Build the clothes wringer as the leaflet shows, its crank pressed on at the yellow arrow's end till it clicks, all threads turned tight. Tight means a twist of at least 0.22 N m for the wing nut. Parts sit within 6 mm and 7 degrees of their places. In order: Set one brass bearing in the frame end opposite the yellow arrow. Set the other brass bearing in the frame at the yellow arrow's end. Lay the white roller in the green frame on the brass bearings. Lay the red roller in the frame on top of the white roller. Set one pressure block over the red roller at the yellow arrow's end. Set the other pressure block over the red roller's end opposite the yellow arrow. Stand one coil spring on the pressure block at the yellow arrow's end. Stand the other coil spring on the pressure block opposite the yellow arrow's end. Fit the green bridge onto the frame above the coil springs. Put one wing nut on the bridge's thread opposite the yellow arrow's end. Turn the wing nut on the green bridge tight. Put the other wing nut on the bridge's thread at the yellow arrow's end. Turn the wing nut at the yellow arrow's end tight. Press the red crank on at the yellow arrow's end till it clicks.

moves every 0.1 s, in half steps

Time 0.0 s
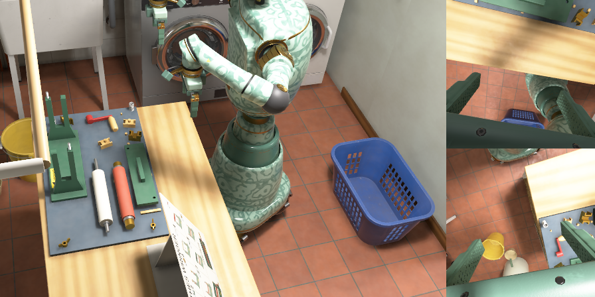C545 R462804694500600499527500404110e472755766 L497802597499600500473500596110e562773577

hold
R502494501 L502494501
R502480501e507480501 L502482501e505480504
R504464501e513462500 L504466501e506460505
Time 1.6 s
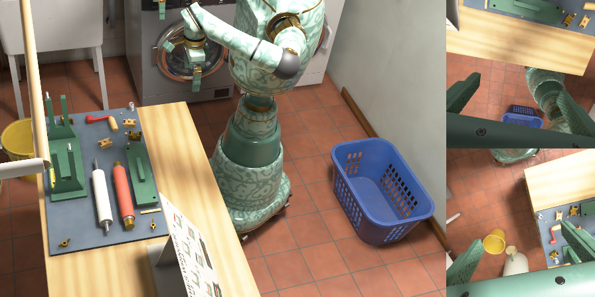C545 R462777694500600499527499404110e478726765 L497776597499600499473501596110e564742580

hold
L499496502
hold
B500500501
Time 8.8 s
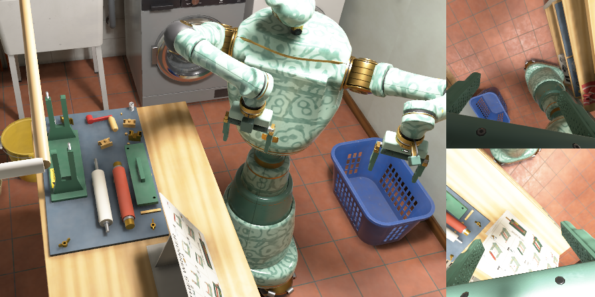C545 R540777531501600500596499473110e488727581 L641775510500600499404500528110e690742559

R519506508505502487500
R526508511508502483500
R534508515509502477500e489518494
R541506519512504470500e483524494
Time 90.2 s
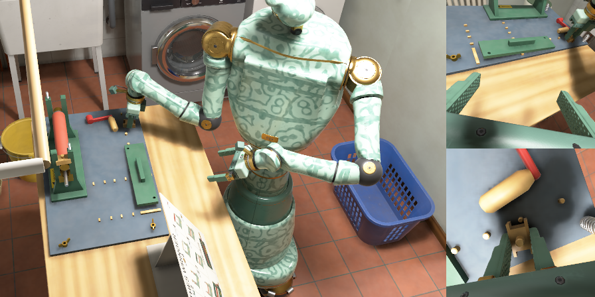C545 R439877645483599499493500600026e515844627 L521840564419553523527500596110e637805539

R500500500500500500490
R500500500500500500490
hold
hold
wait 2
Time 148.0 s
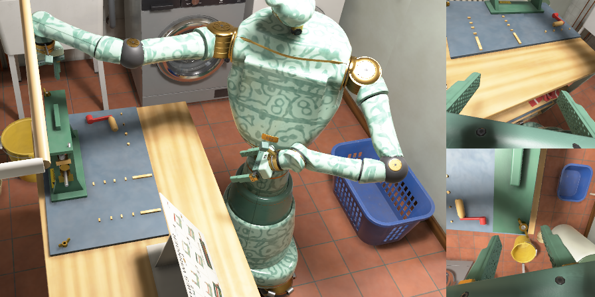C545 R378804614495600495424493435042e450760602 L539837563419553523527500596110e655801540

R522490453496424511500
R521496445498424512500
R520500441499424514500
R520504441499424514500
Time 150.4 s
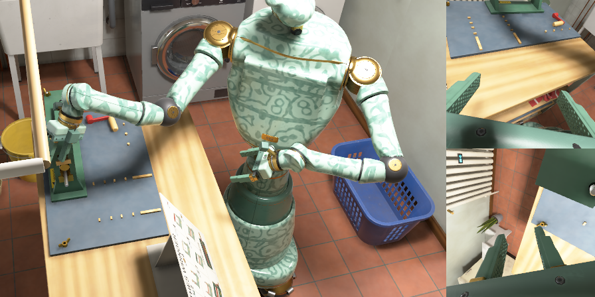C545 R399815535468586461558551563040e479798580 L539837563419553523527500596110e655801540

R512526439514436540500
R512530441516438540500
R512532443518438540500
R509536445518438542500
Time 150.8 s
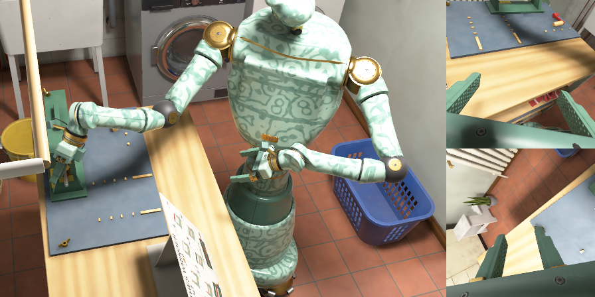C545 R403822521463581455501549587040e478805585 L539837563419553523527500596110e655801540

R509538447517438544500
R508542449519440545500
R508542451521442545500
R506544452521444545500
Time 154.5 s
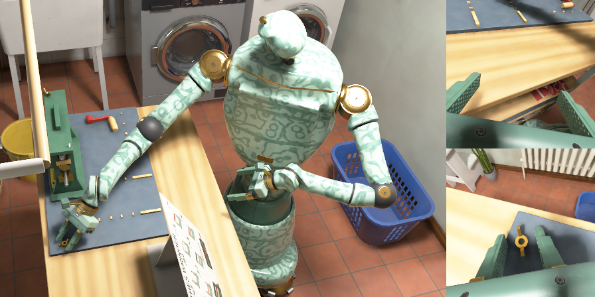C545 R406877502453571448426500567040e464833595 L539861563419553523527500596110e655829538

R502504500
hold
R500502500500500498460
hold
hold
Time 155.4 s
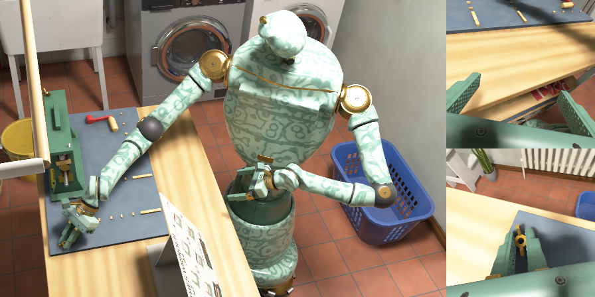C545 R406877502453571447426500567015e464834595 L539861563419553523527500596110e655829538

R503454507500502498500
R514448529502512498500
R531464557502524498500
R540482582502534498500
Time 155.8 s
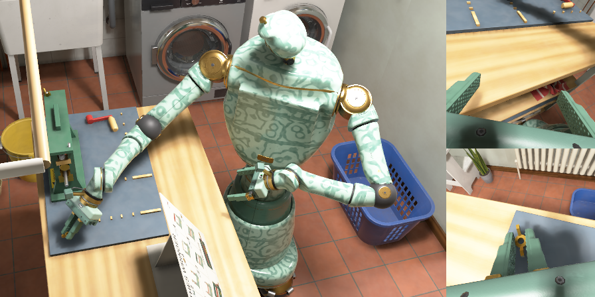C545 R409869508450572452431500573015e463837601 L539861563419553523527500596110e655829538

R546494595502540498500
R546498597500542500500e530558551
R543500590500540502500e539556541
R533514570499532504500
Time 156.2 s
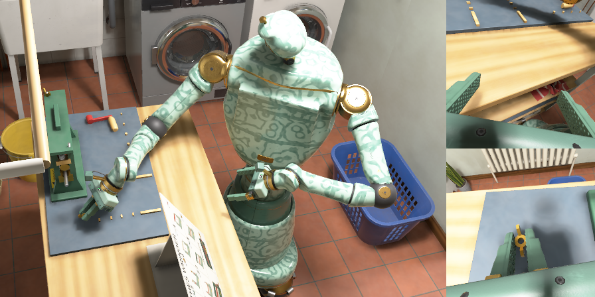C545 R419868527439572467454501589015e468848613 L539861563419553523527500596110e655829537

R521528547502522502500
R510536522
R504536509500504500500
R502530502
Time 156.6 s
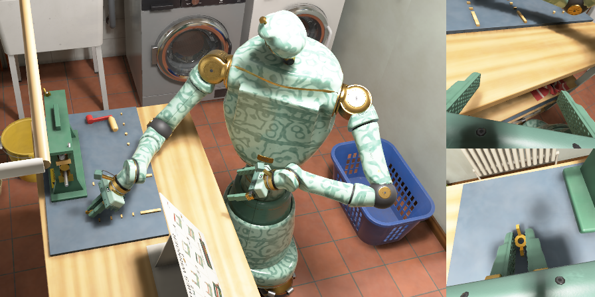C545 R421874533435571474463500593015e471852616 L539861563419553523527500596110e655830537

R500520500
hold
hold
R502502502
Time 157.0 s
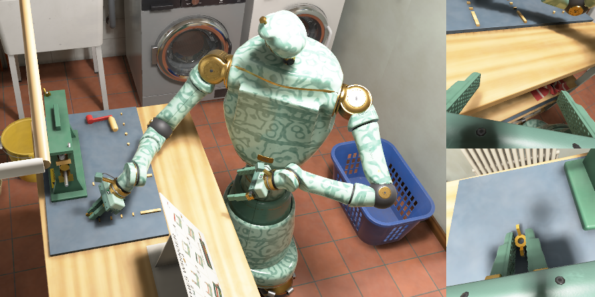C545 R421877533435571473463500593015e471853617 L539861563419553523527500596110e655830537

hold
R502502502500500500524
hold
R500502502
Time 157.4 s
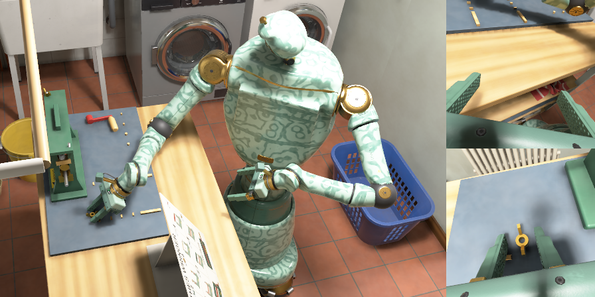C545 R422877532434571473462501593039e471853617 L539861563419553523527500596110e655830538

hold
R498500502503500496500
R498488502506500489500
R500476502511502476500
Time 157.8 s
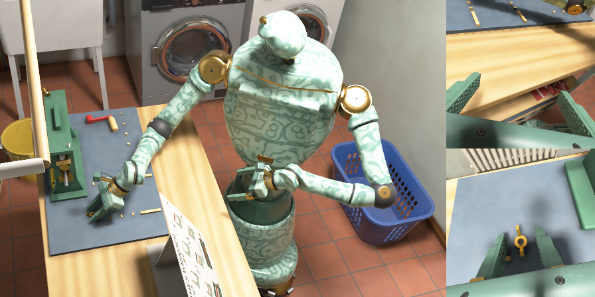C545 R421876533438575475462500593039e471852616 L539861563419553523527500596110e655830537

R502472502517502457500
R502478502524502442500
R504482501528500434500
R506482501528500432500
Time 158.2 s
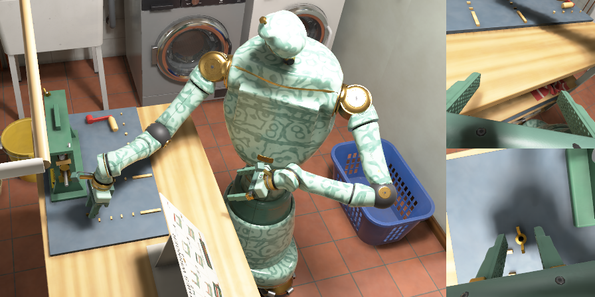C545 R422872533469594488463500593039e471845600 L539861563419553523527500596110e655830537

R508482502522500443500
R508484502517500458500
R504492503511500478500
hold
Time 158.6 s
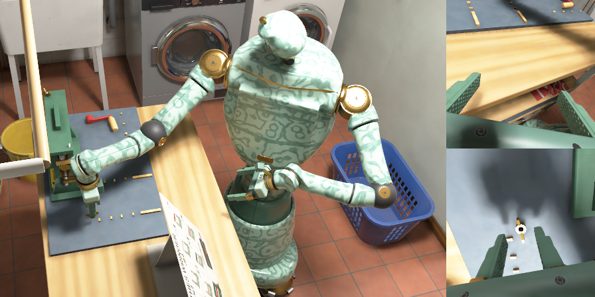C545 R423869533501600500463500593039e468830588 L539861563419553523527500596110e655830537

R500498502
hold
hold
hold
R502522502
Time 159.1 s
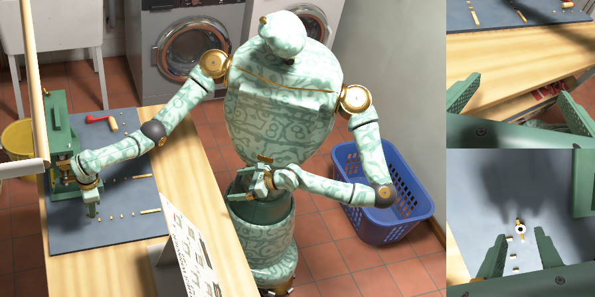C545 R423869533500600500463500593039e468830587 L539861563419553523527500596110e655830537

R506542501
R504548501
R502536500
R500520502
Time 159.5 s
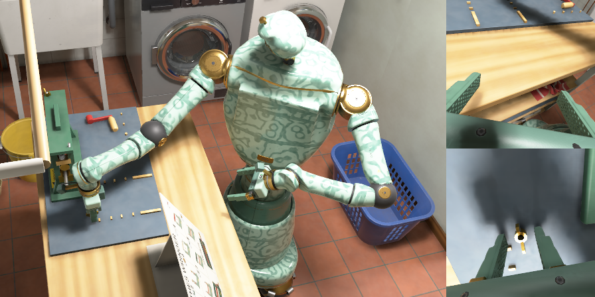C545 R424878533500600500463500593039e468832589 L539861563419553523527500596110e655830537

hold
hold
R500500500500500502461
hold
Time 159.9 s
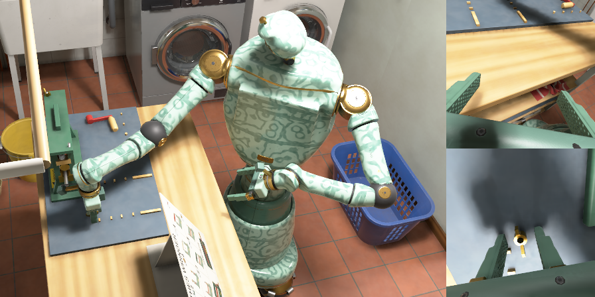C545 R424879533500600500463500593039e468833590 L539861563419553523527500596110e655830537

R502498502500500500500
hold
hold
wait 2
R500498500 L500498500
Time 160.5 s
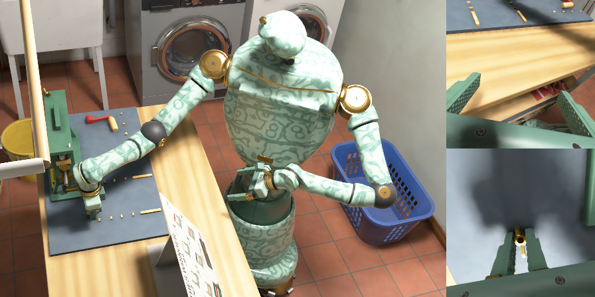C545 R424879533500600500463500593015e468833590 L539861563419553523527500596110e655830537

R500488500e500486500 L500490500e502488502
R500472500e500468502 L500474502e501472504
R500454500e497450504 L502458502500500502500e503456507
R502444502e497444505 L502446502e501448504
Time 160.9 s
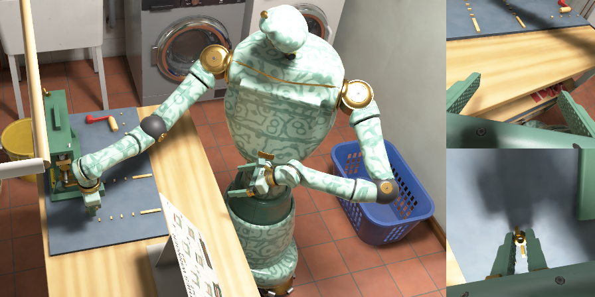C545 R424872533500600500463500593015e468827590 L539855563418553523527500596110e655825538

R502448502498500500500e499444506 L502448500e501446504
R500454500e499444504 L500452502e499448504
R500458502500500500500e500444502 L500458502e499452506
R500458502e500444502 L500460502e499454506
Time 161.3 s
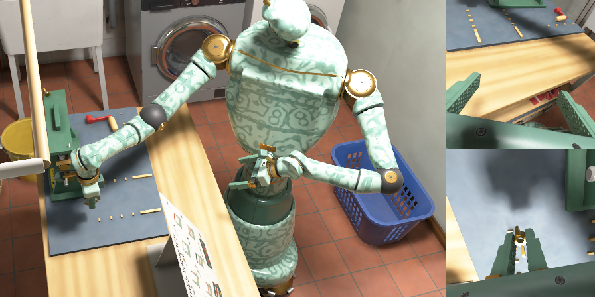C545 R424863533500600499463501593015e468815591 L539846563418553523527500596110e656814539

R500458500e500444502 L500460500e501452506
R500460500e500444500 L500460500e501452506
R500468502e502444500 L500466500e501456506
R500482500e502458498 L502480500e500470508
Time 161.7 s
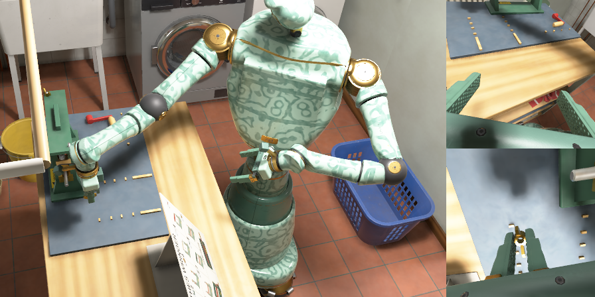C545 R424856533500600500463500593015e468803591 L539838563418553523527500596110e656804540

Re500480498 L502494500
hold
R500498500
hold
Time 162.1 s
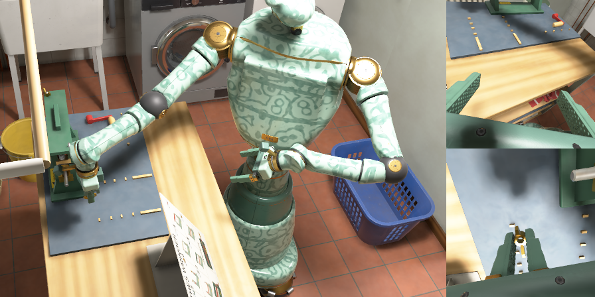C545 R424855533500600500463500593015e468801591 L539838563418553523527500596110e656803541

hold
R500482502
R500456502
R496426507502498500500
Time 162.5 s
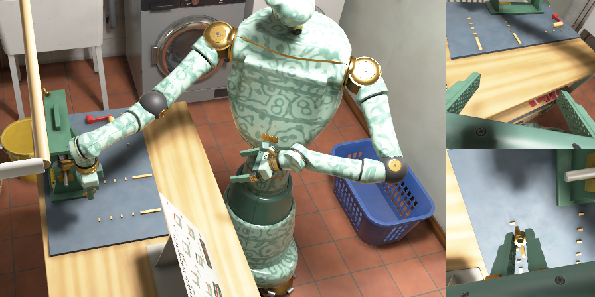C545 R424851533500600499463501593015e468801591 L539838563418553523527500596110e656802541

R495404515
R489392524
R485392532500498498500
R483410531502496498500
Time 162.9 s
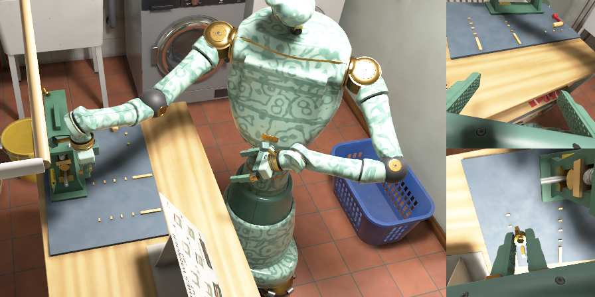C545 R421830538500600499461501592015e468798589 L539837563418553523527500596110e656802541

R485436525502498500500e511476476
R488456520e535476458
R492466521e540474455
R496470522502498498500e529472467
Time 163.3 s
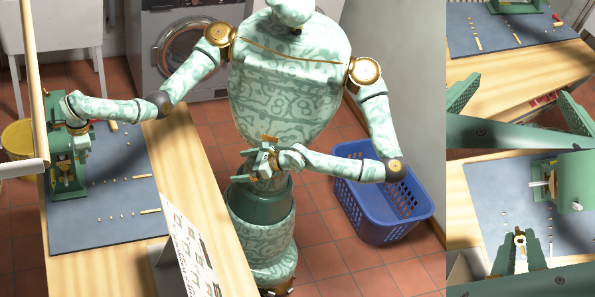C545 R418820542500600499461501592015e473793582 L539837563418553523527500596110e656803541

R490468527502498500500e514474480
R476468548502496500500e507476487
R463470572e499478494
R460486576502498500500e491492502
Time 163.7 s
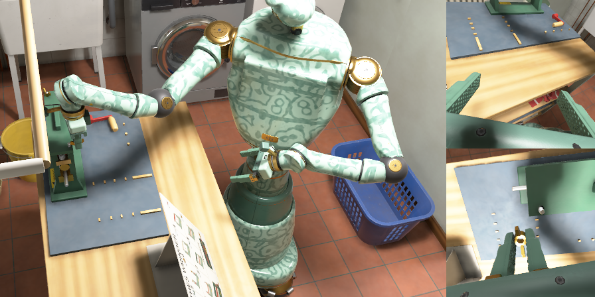C545 R413813554500600499459501591015e474788579 L539838563418553523527500596110e656802541

R469502561e488504510
R483508535e490508508
R493502513
hold
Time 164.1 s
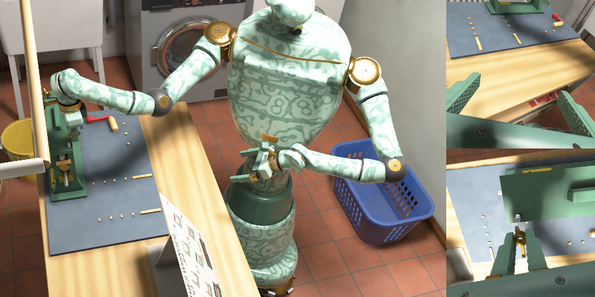C545 R409815560500600500458500591015e473789581 L539838563418553523527500596110e656803541

hold
hold
R490506498
R483512494
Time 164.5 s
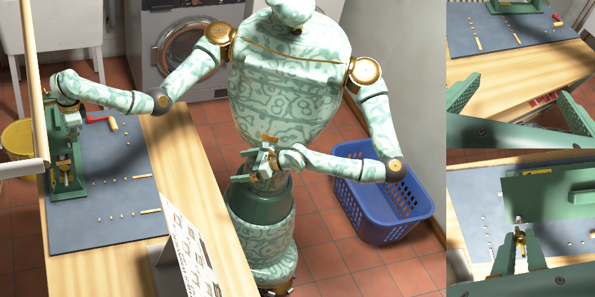C545 R408815560500600501458499591015e472789581 L539837563418553523527500596110e656803541

R481514494
R483512494e485496511
R491512496e491496504
R496510497
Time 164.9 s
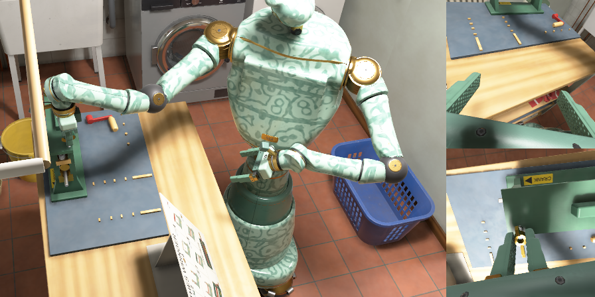C545 R405818559500600501458500591015e468788584 L539837563418553523527500596110e656802541

R500510500
R500510502
R500512502
R500512502
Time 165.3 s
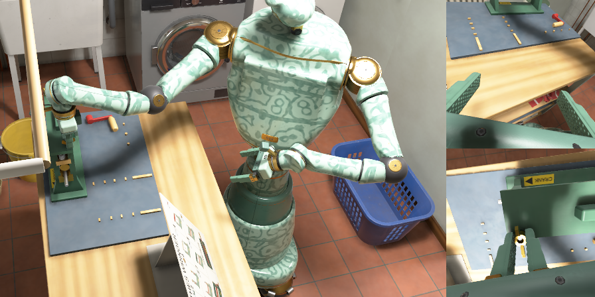C545 R405821559500600500458500591015e468790585 L539838563418553523527500596110e656802541

R500508500
hold
hold
hold
R500500502500542500500
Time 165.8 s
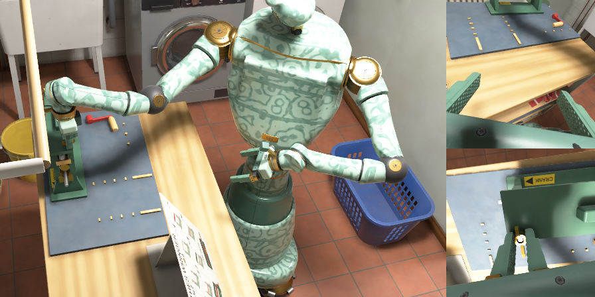C545 R405821558500600500458500591015e468791585 L539837563418553523527500596110e656802541

R502500502500586500500
R502500502500608500500
R502500502500610500500
R502500502500610500500
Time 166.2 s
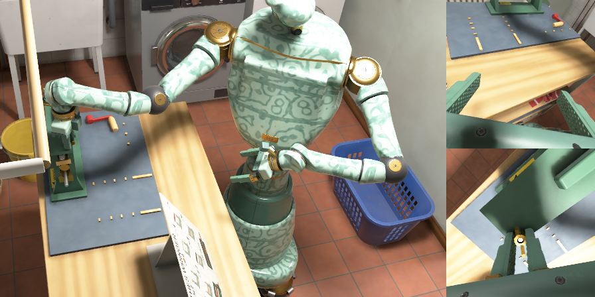C545 R405821558500600500516500599015e470788583 L539837563418553523527500596110e656802541

R502500502500610500500
R502500502500610500500
R501500504500602500500
R501500504500566500500
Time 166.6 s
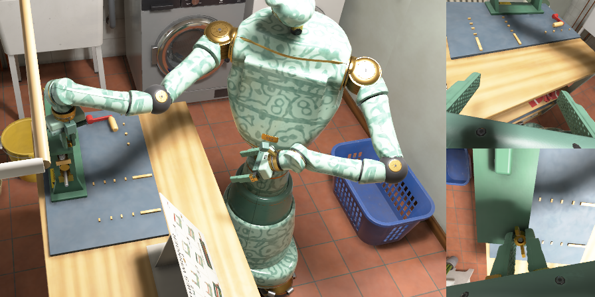C545 R405822558500600500585500552015e472785580 L539838563418553523527500596110e656802541

R501500504500526500540
R501500504500504500540
R502500502500500500533
hold
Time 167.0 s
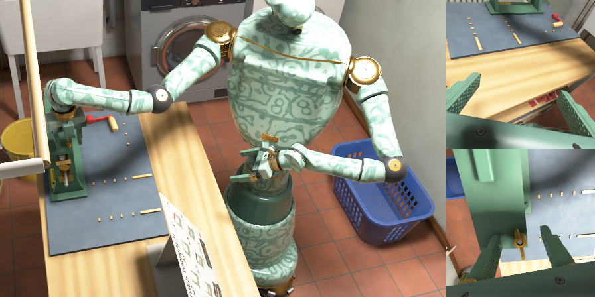C545 R405822559500600500591500542059e472785580 L539837563418553523527500596110e656802541

hold
hold
R504498503
R515490507
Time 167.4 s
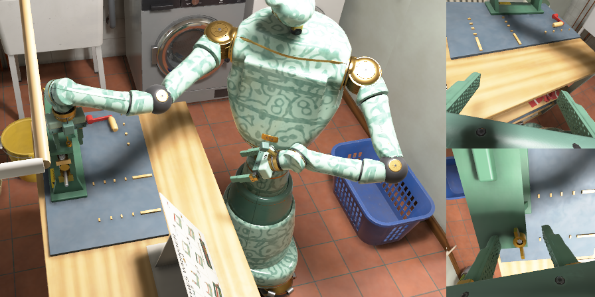C545 R405822559500600500591500542060e472785580 L539837563418553523527500596110e656802541

R526484511
R522488511
hold
hold
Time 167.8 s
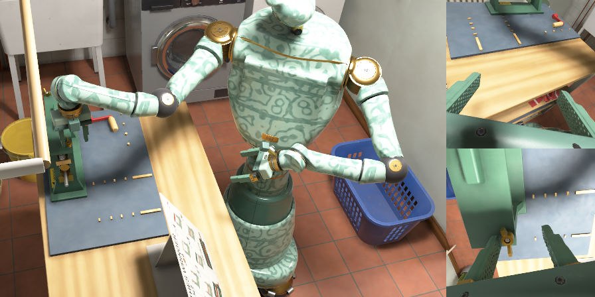C545 R409820560500600500591500542060e477786577 L539837563418553523527500596110e656802541

hold
R496498520
R498498538
R516498540
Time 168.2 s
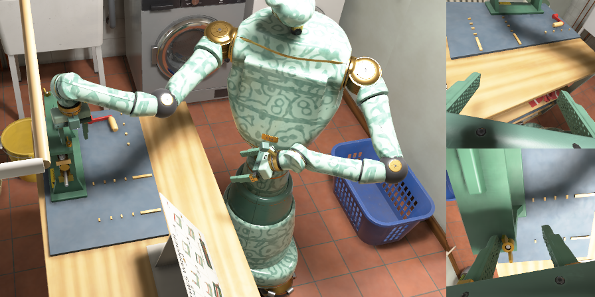C545 R409820563500600500591500542060e477787577 L539837563418553523527500596110e656802541

R538500526
R546500497
R542500472
R528498455
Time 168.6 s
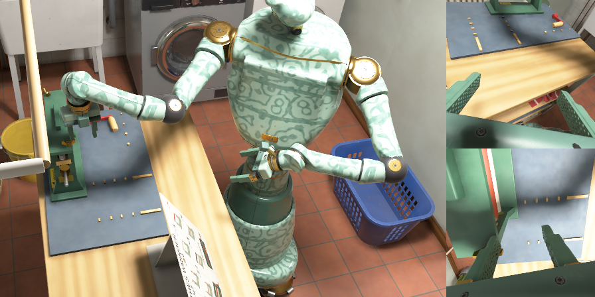C545 R416820565500600500591500541060e484789574 L539837563418553523527500596110e656802541

R510500449
R484500458
R462500476
R454498505
